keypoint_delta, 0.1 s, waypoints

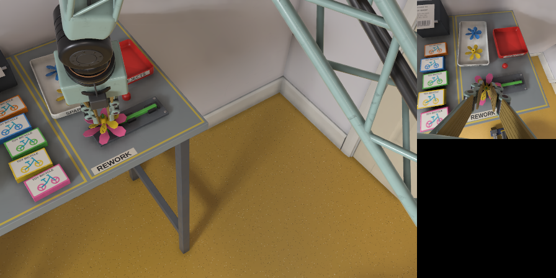R -218 795 685, -10 94 33, 96 0 29, 22. Camera 871, 3 79 61, 100 -3 0

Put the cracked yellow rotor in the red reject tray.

R500501500511499503490499497
